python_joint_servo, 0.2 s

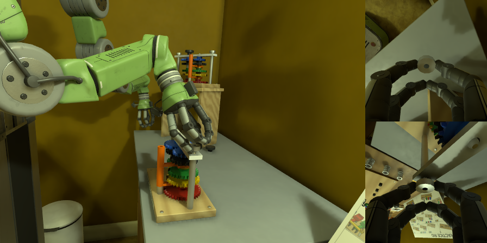R joints -37 -57 69 100 15 -138 41, 345 -175 192, 34 -46 -82, 81 59 0, 22, tips 18 -20 146, 18 18 146, -18 6 142, -18 -6 142. L joints 60 19 24 54 52 -122 -150, 363 606 62, 13 -11 -98, 68 74 1, 23, tips 19 19 146, 18 -19 146, -18 -5 142, -18 7 142. Torso joints 784. Base. Camera 146 -605 335, 33 92 -20, 94 -33 5
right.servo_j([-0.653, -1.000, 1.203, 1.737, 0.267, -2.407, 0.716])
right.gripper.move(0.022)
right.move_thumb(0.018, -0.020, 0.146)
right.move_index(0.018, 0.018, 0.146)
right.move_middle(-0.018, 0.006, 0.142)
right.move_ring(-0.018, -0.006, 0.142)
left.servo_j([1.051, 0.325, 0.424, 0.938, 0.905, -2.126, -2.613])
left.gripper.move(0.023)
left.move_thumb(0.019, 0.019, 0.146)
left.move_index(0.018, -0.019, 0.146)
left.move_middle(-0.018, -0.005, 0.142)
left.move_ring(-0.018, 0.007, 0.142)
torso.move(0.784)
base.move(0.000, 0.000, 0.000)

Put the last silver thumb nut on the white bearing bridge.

right.servo_j([-0.656, -0.994, 1.196, 1.732, 0.262, -2.397, 0.717])
right.gripper.move(0.007)
right.move_thumb(0.018, -0.005, 0.140)
right.move_index(0.018, 0.002, 0.140)
right.move_middle(-0.018, 0.003, 0.140)
right.move_ring(-0.018, -0.003, 0.140)
left.servo_j([0.995, 0.139, 0.536, 1.121, 1.039, -2.323, -2.488])
left.gripper.move(0.008)
left.move_thumb(0.019, 0.005, 0.141)
left.move_index(0.018, 0.000, 0.139)
left.move_middle(-0.018, 0.000, 0.139)
left.move_ring(-0.018, 0.001, 0.139)
torso.move(0.786)
